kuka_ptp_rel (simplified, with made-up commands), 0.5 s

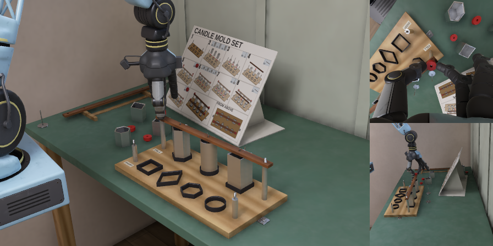R joints -31 22 -17 123 11 37 -46, 568 147 147, 0 1 -100, 61 79 1, 21, tips 0 -23 176, 30 104 172, 0 21 177, -30 104 172. Torso joints 518. Base. Camera -111 -983 719, 50 75 -43, 82 -57 -5

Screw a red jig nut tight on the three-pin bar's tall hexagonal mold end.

PTP_REL {A1 -10.20, A2 1.79, A3 -12.18, A4 0.07, A5 7.89, A6 0.95, A7 43.74}
GRIP(6.0)
SET_index({index_x 0.0, index_y -1.9, index_z 0.9})
SET_ring({ring_x 0.0, ring_y -1.9, ring_z 0.9})
